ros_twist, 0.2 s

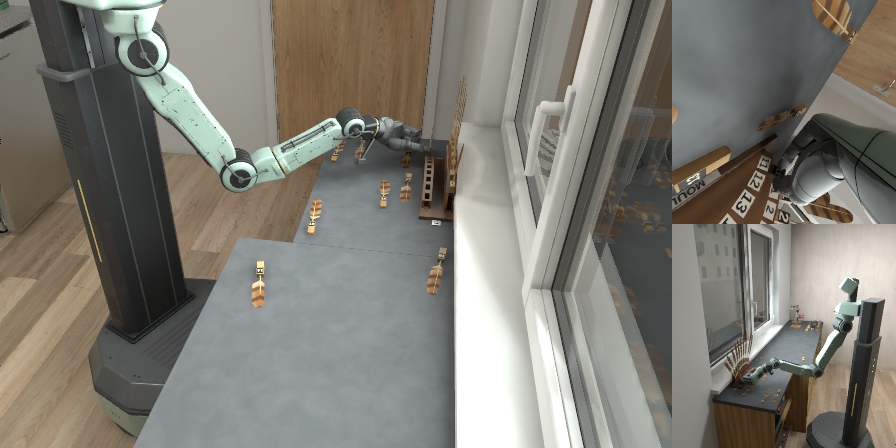R 552 587 823, 91 36 -21, -41 83 -37, 2, tips 18 41 148, 21 71 150, 8 54 75, -13 52 67. Base. Camera 1212 -869 1643, -46 68 -57, 83 56 1

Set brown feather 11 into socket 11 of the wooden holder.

twist: {linear: {x: -0.006, y: -0.001, z: 0.002}, angular: {x: 0.00, y: 0.00, z: 0.00}}
gripper: {position: 0.000}
thumb: {thumb_x: -0.022, thumb_y: -0.062, thumb_z: 0.019}
index: {index_x: -0.012, index_y: 0.074, index_z: 0.027}
middle: {middle_x: 0.000, middle_y: 0.000, middle_z: 0.000}
ring: {ring_x: 0.000, ring_y: 0.000, ring_z: 0.000}
cmd_vel: {linear: {x: 0.000, y: 0.000}, angular: {z: 0.00}}
